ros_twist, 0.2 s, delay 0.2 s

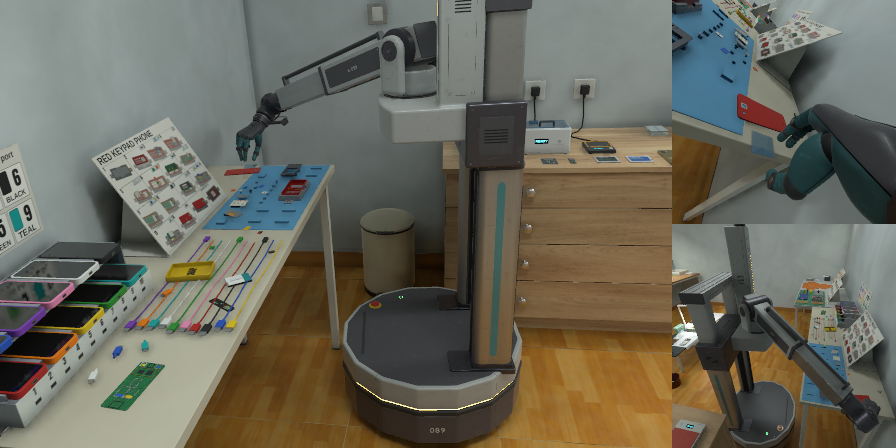R 642 -336 807, 21 18 -96, 47 84 26, 42, tips 15 19 122, 24 76 123, 6 76 123, -9 31 78, -19 32 71. Base. Camera 128 1662 1405, 9 -91 -40, -99 -7 -7

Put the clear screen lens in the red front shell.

twist: {linear: {x: 0.002, y: 0.026, z: -0.008}, angular: {x: 0.55, y: -0.16, z: 0.08}}
gripper: {position: 0.043}
thumb: {thumb_x: 0.000, thumb_y: 0.000, thumb_z: 0.000}
index: {index_x: 0.000, index_y: 0.000, index_z: 0.000}
middle: {middle_x: 0.000, middle_y: 0.000, middle_z: 0.000}
ring: {ring_x: 0.000, ring_y: 0.000, ring_z: 0.000}
little: {little_x: 0.000, little_y: 0.000, little_z: 0.000}
cmd_vel: {linear: {x: 0.000, y: 0.000}, angular: {z: 0.00}}
